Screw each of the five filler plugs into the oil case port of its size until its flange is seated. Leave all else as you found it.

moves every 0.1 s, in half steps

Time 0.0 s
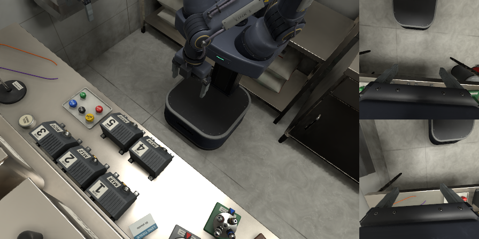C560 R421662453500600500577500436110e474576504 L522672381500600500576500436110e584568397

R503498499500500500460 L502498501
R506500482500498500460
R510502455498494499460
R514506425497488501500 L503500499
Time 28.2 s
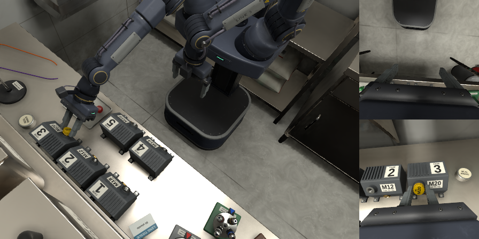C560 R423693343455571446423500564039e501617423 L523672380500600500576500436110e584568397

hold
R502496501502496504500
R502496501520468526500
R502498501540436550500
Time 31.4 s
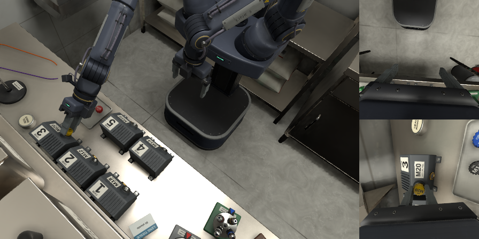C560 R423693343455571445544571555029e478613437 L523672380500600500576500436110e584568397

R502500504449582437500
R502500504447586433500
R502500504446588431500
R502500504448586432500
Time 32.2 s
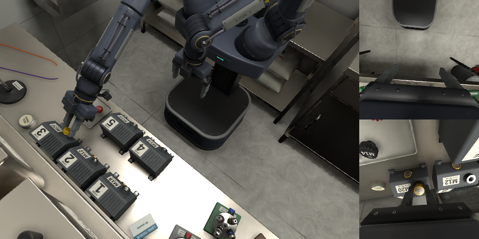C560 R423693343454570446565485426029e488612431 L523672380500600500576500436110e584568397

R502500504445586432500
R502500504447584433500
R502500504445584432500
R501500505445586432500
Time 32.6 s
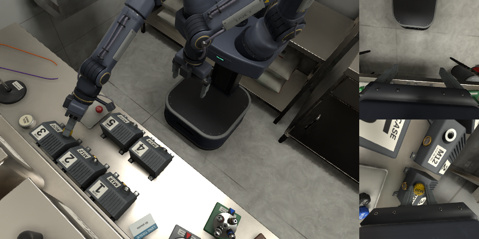C560 R423693343455571446494437423029e492612428 L523672380500600500576500436110e584568397

R501500505445586432500
R501500505445586432500
R501500505447586433500
R501500505447586433500
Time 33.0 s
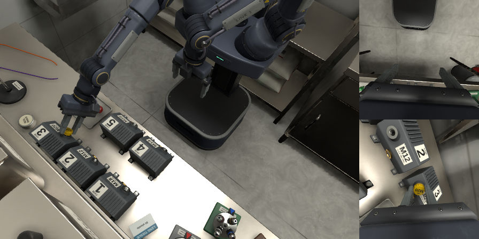C560 R423693343455571446426436478029e496614426 L523672380500600500576500436110e584568397

R501500505447584433500e510510492
R501500505447584433500
R501500505445586432500
R501500505448582434500
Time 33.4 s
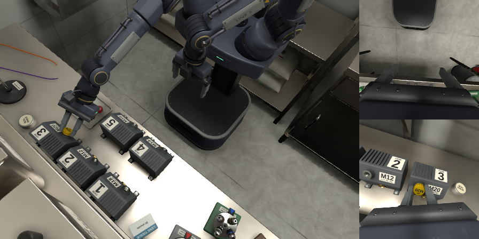C560 R423693342455570445415483549029e499616424 L523672380500600500576500436110e584568397

R501500505466556456500
hold
hold
R501500505501500498500
hold
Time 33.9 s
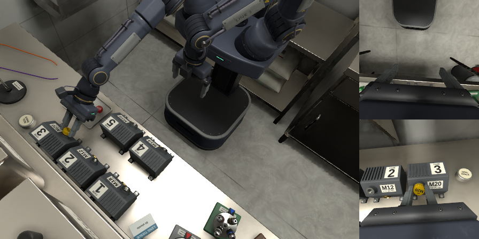C560 R423693342455570445423500564029e501617423 L523672380500600500576500436110e584568397

hold
R501500505501498498510
R501500505500498500509
hold
R501500505503498499500
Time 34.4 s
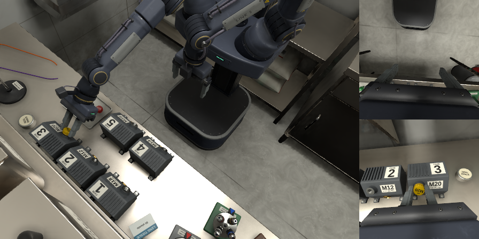C560 R423693343455570445423500564032e501617423 L523672380500600500576500436110e584568397

hold
hold
R502498501502496504500
R502498501520468526500
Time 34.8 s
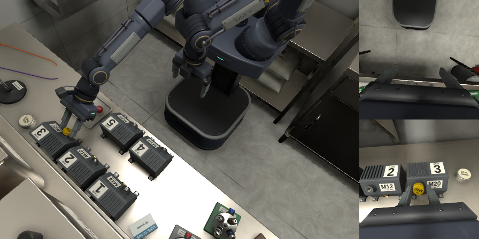C560 R423693343455571446421496561038e501617423 L523672380500600500576500436110e584568397

R502498501540434550500
R501498503551418563500
R501498503553414567500
R502498501554414565500
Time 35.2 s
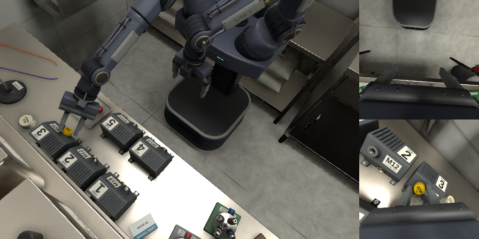C560 R423694343455571446417445497038e497615425 L523672380500600500576500436110e584568397

R499498502556412566500
R502498501554414565500
R502498501553416564500
R501498503553416564500
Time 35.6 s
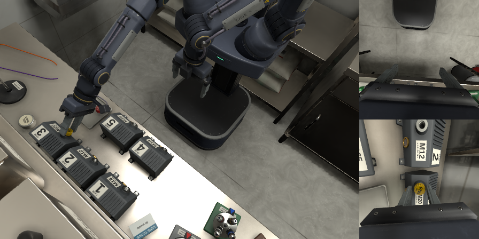C560 R423694343455571446473432432038e493613427 L523672380500600500576500436110e584568397

R501498503553414567500
R502498501553414567500
R502498501554414565500
R502498501553416564500
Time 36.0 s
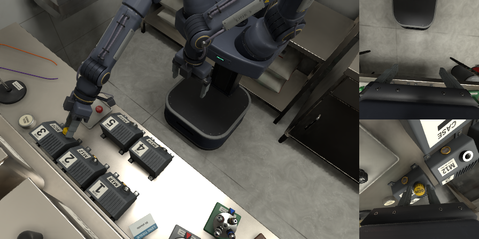C560 R423694343455571446550470419038e489612430 L523672380500600500576500436110e584568397

R501498503553416564500
R501498503554414565500
R501498503554414565500
R501498503552416566500
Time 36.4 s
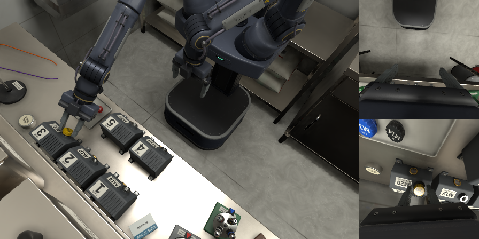C560 R423694343455571446589531467038e485612433 L523672380500600500576500436110e584568397

R502498501552416566500
R502498501554414565500
R502498501556414566500
R501498503553414567500
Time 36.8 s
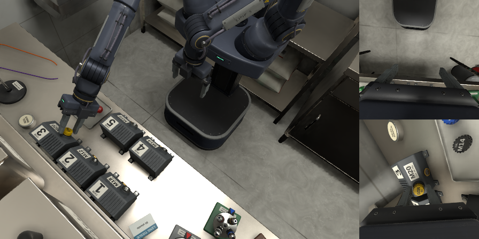C560 R423694343455571446561569539038e480613435 L523672381500600500576500436110e584568397

R502498501551418563462
R501498503534446541500
R502498501512480514500
R502498501
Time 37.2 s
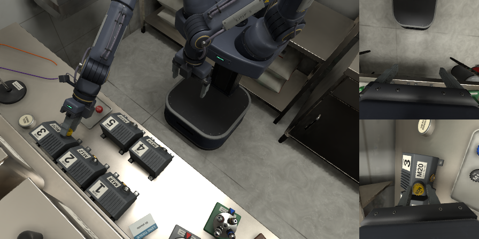C560 R423693343455571446526568568032e477613437 L523672381500600500576500436110e584568397

hold
hold
R502500504497504498500
R502500504479532476500
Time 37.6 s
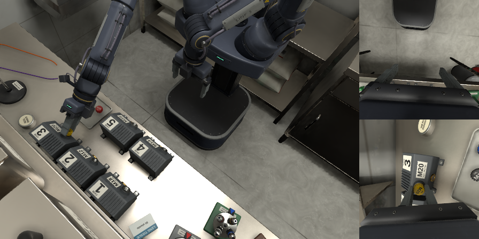C560 R423693343455571445530570565029e478613437 L523672380500600500576500436110e584568397

R502502504460566450500
R502502504449582437500
R502502504447586433500
R501500503446588431500
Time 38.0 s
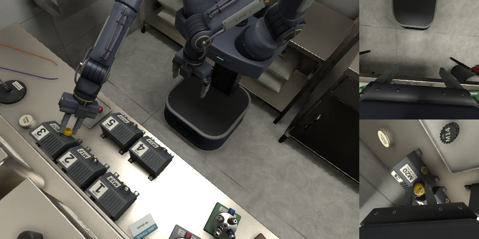C560 R423693343455570445583556504029e482612435 L523672380500600500576500436110e584568397

R501500503447584433500
R501500503447586433500
R501500503447586433500
R501500503447584433500
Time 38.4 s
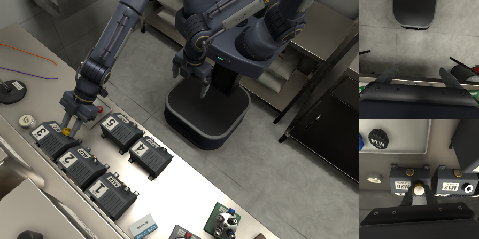C560 R423693343455570445577501437029e486612432 L523672380500600500576500436110e584568397

R501500503448584434500
R501500503448586432500
R501500503447584433500
R501500503447586433500
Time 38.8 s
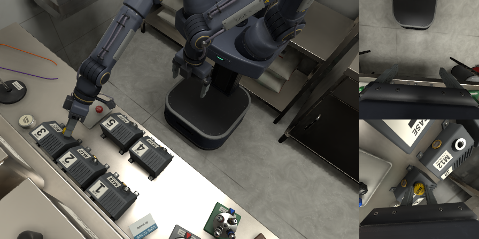C560 R423693343455571446513445418029e490612429 L523672380500600500576500436110e584568397

R501500503447584433500
R500500504447586433500
R500500504447586433500
R500500504447586433500
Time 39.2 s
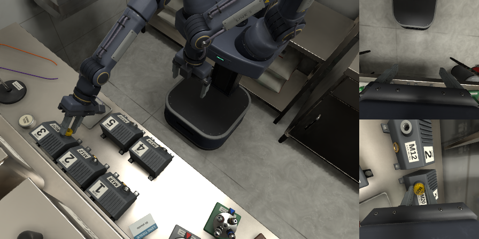C560 R423693342455571445440431460029e494614427 L523672380500600500576500436110e584568397

R500502504448586434500
R500502504447588433500
R500502504448584434500
R500502504447586433500
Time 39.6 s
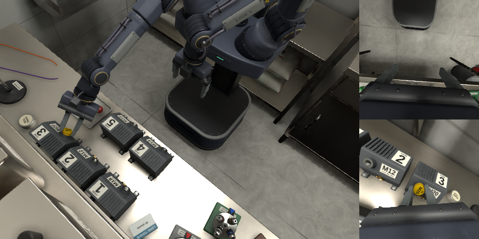C560 R423693342455570445411469533029e498616424 L523672380500600500576500436110e584568397

R501502505448582434500
R502502504467552457500
R502502504488520481500
hold
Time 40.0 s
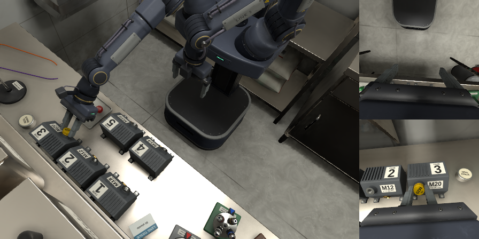C560 R423693342455570445423500564029e501617422 L523672380500600500576500436110e584568397

hold
R501502505503498499510
hold
hold
hold
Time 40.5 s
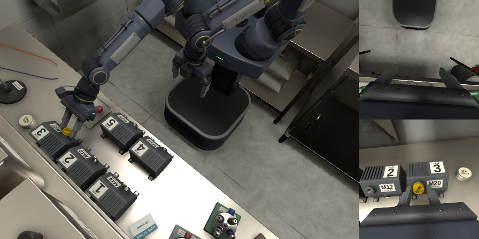C560 R422694343455571446423500564039e501617422 L523672381500600500576500436110e584568397

R500498500502494504500
R502496501520466526500
R502496501542434551500
R502498501553418564500
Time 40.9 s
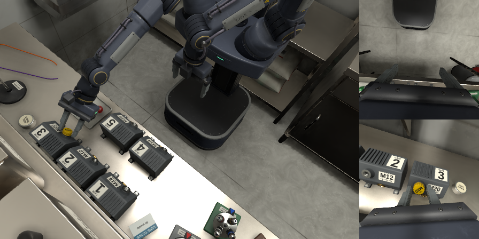C560 R423694343455571446411469533039e499616423 L523672380500600500576500436110e584568397

R502498501553416564500
R502498501553414564500
R501496503552414566500
R501496503553414567500
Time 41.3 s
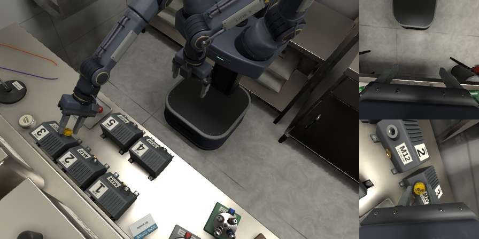C560 R423694343455571445439431461039e495614426 L523672380500600500576500436110e584568397

R502498501553414567500
R499498502554416565500
R501498503554414565500
R502498501553416564500
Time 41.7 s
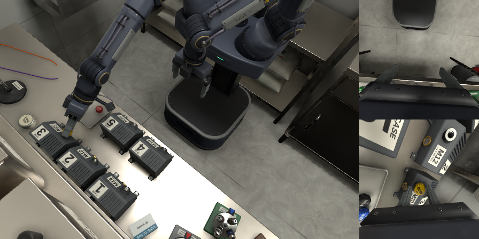C560 R423694343455571446513445417039e491613428 L523672380500600500576500436110e584568397

R501498503553414567500
R502498501553414567500
R501498503554414565500
R502498501554416565500
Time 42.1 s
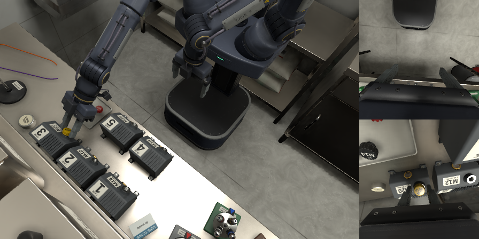C560 R423694343455571446577500436039e487612431 L523672380500600500576500436110e584568397

R502498501553414567500
R502498501553414567500
R501498503553416564500
R501498503554414565500
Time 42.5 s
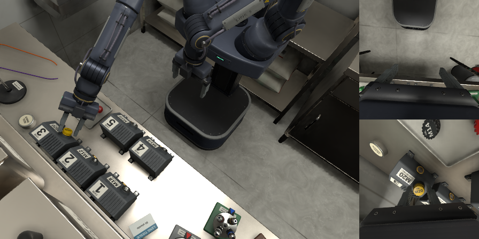C560 R423694343455571446583555504039e483612434 L523672380500600500576500436110e584568397

R501498503553414567500
R502498501553416567500
R502500501551420563462
R502500501536444542500
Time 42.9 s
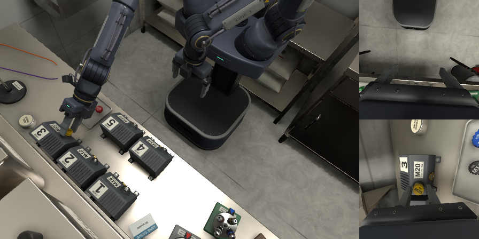C560 R423694343455571446531569565036e479613436 L523672380500600500576500436110e584568397

R501498503
R502500504
R502500504498504496500
R502500504480532474500
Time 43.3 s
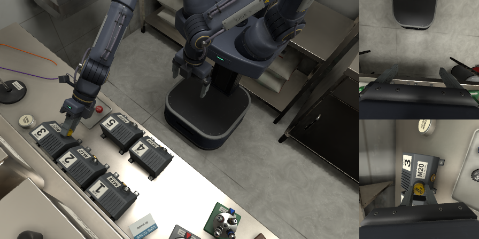C560 R422693342455571445530569566029e478614437 L523672380500600500576500436110e584568397

R502500504458566449500
R502500504447584436500
R502500504447586433500
R502500504445588432500
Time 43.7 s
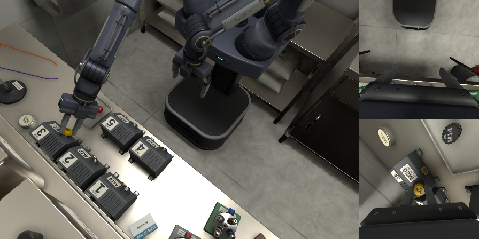C560 R422694342455570445583556504029e482613434 L523672380500600500576500436110e584568397

R502500504446588431500
R502500504448586432500
R502500504447586433500
R502500504447586433500
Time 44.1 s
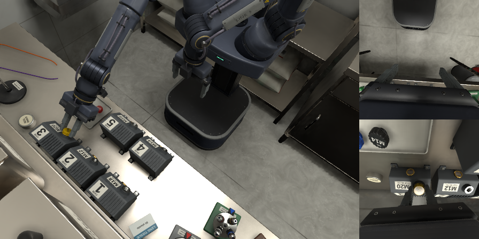C560 R422694342455570445578502437029e486612431 L523672380500600500576500436110e584568397

R502500504446586431500
R502500504446588431500
R502500504447584433500
R502500504445586432500
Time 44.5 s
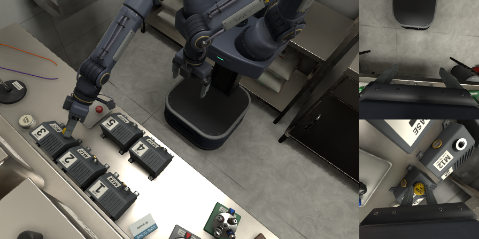C560 R422694342455571445513445418029e490613429 L523672380500600500576500436110e584568397

R501500505447586433500
R501500505447584433500e510506492
R501500505447584433500
R501500505447586433500
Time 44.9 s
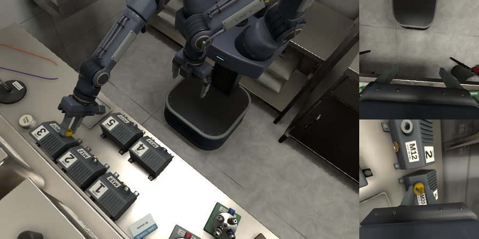C560 R422694342455570445440431460029e494614427 L523672380500600500576500436110e584567397

R501500505445588432500
R501500505447586433500
R501500505447586433500
R501500505446588431500
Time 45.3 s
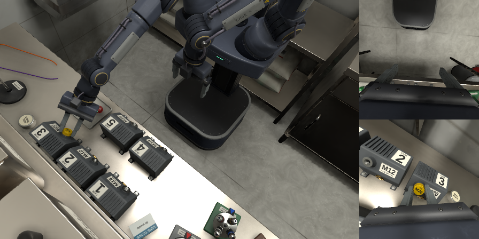C560 R422694342455571445411468532030e498616424 L523672380500600500576500436110e584567397

R502500504447584433500
R502498501464558458500
R498494499483526481500
hold
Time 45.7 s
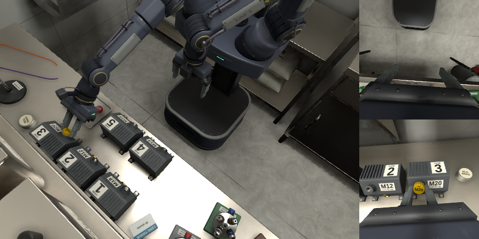C560 R423694343455571446422499563029e501618422 L523672380500600500576500436110e584567397

hold
R499496502498502499512
hold
hold
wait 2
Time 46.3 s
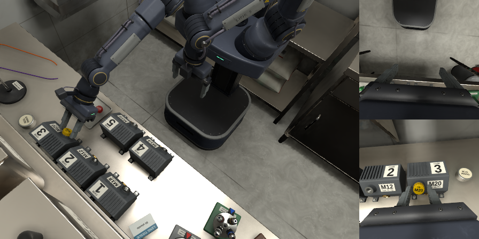C560 R422694343455571446423499563041e501618422 L523672380500600500576500436110e584567397

hold
R505490508501498503500 L512498500
R512478519503492507500 L536498494
R522466537515480506494 L565498488
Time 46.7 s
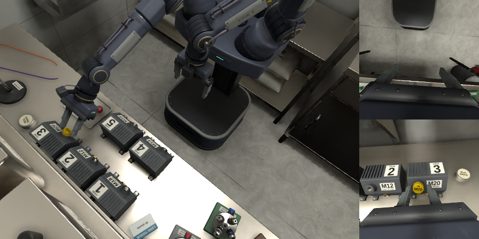C560 R423692344455571446421497562041e501614423 L526672380500600500576500436110e587567397

R530458560533464503500 L587500482
R527468579551450493500 L602500477
R517490594563440479500 L612498476
R503516597564436471500 L616498473
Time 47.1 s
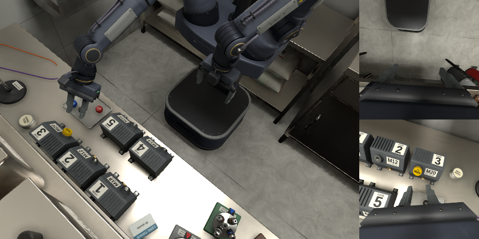C560 R429686359475588460405486529035e498603430 L546672375500600500576500435110e602563400

R491538585553442469500 L616500473
R489548561539456474500 L612500476
R491546534520472486500 L607498477
R495534516508486495500 L601498479
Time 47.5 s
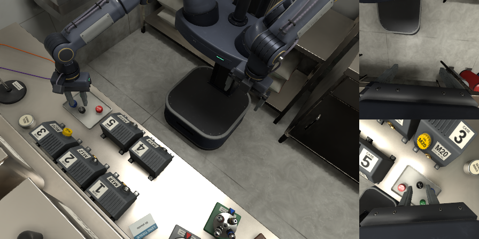C560 R427695372501599483400500494035e483616432 L570672369500600500576500436110e617562406

L588498480
R501502503 L569500485
R501498503500500500500 L553500489
L534498494
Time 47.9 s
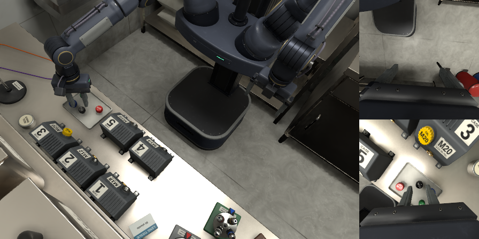C560 R427697372502599484400500492035e482618432 L586672365500600500576500435110e624561411

L517498499
hold
hold
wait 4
L501498503
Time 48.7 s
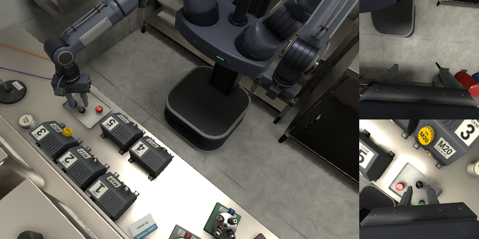C560 R426697372502599484400500492035e482618432 L588672365500600500576500436110e624561411

hold
hold
R500512500
R501526498
R501532498
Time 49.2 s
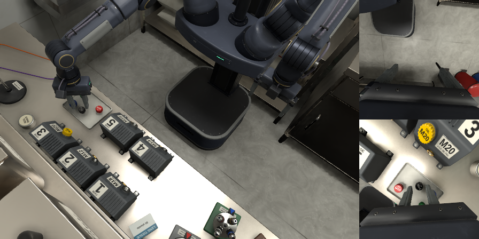C560 R426701372502599484400500492035e482620431 L588672365500600500576500436110e624561411

R500528500
R499522502
R502516501
hold
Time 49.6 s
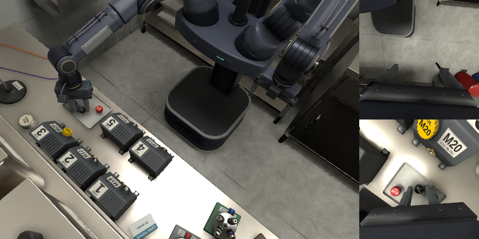C560 R426706372502599484400500492035e481624431 L588672365500600500576500436110e624561411

hold
R501498503500500500465
hold
hold
hold
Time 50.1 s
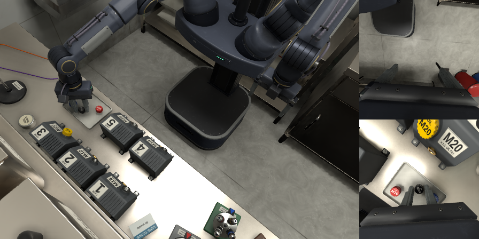C560 R426706372502599484400500492024e481624431 L588672365500600500576500436110e624561411

hold
hold
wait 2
R505472499501486503500
R515444498499468506500
